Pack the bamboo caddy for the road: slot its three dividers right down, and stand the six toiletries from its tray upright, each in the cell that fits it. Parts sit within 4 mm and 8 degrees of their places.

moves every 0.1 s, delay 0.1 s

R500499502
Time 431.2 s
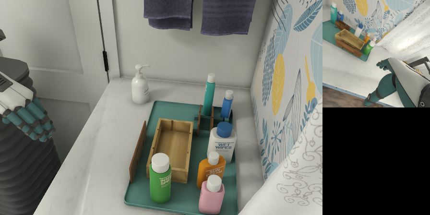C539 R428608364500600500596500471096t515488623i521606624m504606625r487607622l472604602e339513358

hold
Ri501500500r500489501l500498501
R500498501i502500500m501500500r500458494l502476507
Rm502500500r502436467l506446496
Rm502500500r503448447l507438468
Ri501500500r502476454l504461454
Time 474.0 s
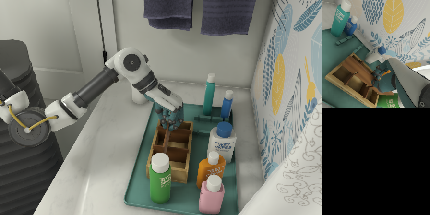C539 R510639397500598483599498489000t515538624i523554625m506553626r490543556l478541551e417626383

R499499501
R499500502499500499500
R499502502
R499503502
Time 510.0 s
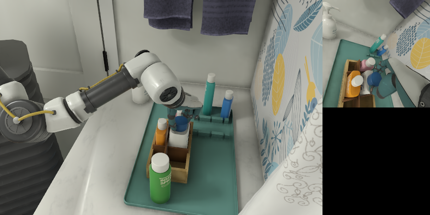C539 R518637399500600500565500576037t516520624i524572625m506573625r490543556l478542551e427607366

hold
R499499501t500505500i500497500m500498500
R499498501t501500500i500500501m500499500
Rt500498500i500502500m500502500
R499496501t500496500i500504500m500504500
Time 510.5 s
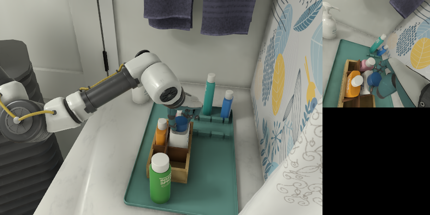C539 R518637399500600500565500576039t516518624i524572626m506573625r490543556l478542551e427607366

R499492501t500495500i500507500m500507500r500499502l500499501
R499484502i500506500m500505500r500500504l501497503
R501471505500501500500t500498500r500499504l501498505
R505461512500502500500r500497504l501499503
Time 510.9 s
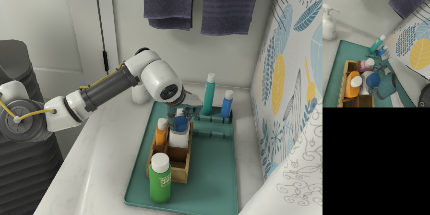C539 R518634399500600500565500576050t516514624i524579626m506579625r490543559l478540553e429606366

R514461527500505500500m501500500r500498504l500500502
R521471541500508500500r500499504l500500502
R527481551500510500500r500500504
R529488554500511500500r500500502
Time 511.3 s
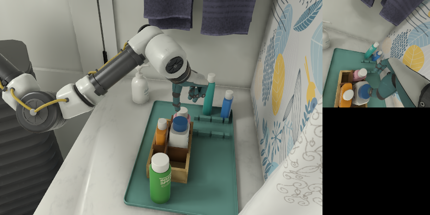C539 R524621410500600501571499571051t516513624i524580625m507579625r490540564l478539556e439607385

R529494554499511500500r500500502l501500502
R528497553499511500500
R528499553499511499500
R528500552499511499500l500500501
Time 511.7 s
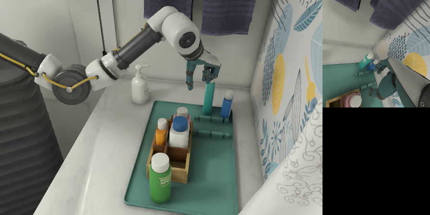C539 R536620431499600501580500560051t516513624i524580625m507579625r490540566l479539558e447602411

R526503549499510499500l500500501
R523505544500509499500
R516508531500506499500
R509508518500504499500
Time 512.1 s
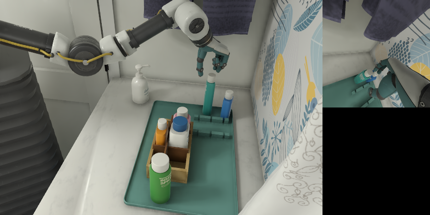C539 R546621449499600500587501549051t516514624i524580625m507579625r490540566l479539559e450592428

R503506507
hold
hold
hold
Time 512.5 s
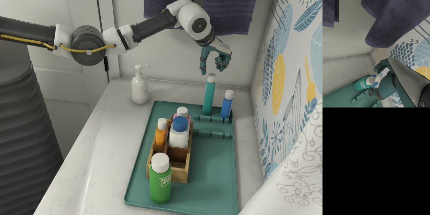C539 R548623452500600500588500547051t516514624i524580625m507579625r490540566l479539559e450590429

hold
R498506501t499505500i500495500m500495500
R498514501
R497518501t500505500i500495500m500495500
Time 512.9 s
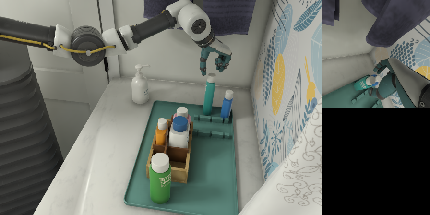C539 R548626452500600500588500547044t515517624i524576626m507576625r490540566l479539559e450591429

R498514500t500504500i500495500m500495500
R498508500t500504500i500495500m500495500
Rt500504500i500495500m500495500
Rt500504500i500494500m500495500
